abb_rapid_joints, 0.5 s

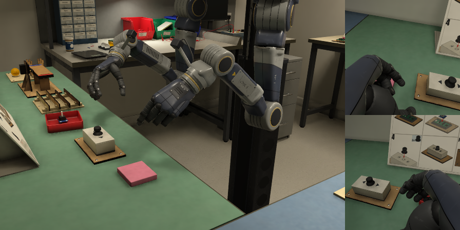R joints -1 12 1 112 33 -76 17, 491 -65 111, 7 65 -75, 99 2 11, 66, tips 15 6 125, 21 87 126, 4 88 126, -13 88 122, -27 89 109. L joints 31 9 -22 120 19 -78 40, 497 189 111, 32 -56 -77, -87 -50 0, 24, tips 15 -19 124, 15 -74 125, 6 -43 74, -10 -40 66, -21 -39 59. Torso joints 598. Base. Camera 884 921 435, -50 -79 -36, -84 54 1
T_ROB_R: MoveAbsJ [-0.7,12.5,1.4,111.6,33.4,-76.3,17.0], vmax, fine, tool0;
T_ROB_R: g_MoveTo 66.5;
T_ROB_R: Set_thumb [15.5,6.0,124.6];
T_ROB_R: Set_index [21.3,87.1,125.7];
T_ROB_R: Set_middle [3.8,87.7,125.5];
T_ROB_R: Set_ring [-13.0,87.6,121.8];
T_ROB_R: Set_little [-27.4,89.5,109.1];
T_ROB_L: MoveAbsJ [31.4,9.4,-22.0,119.5,18.7,-77.5,40.2], vmax, fine, tool0;
T_ROB_L: g_MoveTo 24.2;
T_ROB_L: Set_thumb [14.8,-19.4,124.0];
T_ROB_L: Set_index [14.9,-74.2,125.5];
T_ROB_L: Set_middle [6.2,-43.1,74.3];
T_ROB_L: Set_ring [-9.8,-40.0,65.5];
T_ROB_L: Set_little [-21.2,-38.9,59.3];
Set_torso [598.5];
Set_base [0.0,0.0,0.0];

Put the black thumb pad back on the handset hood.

Stop;
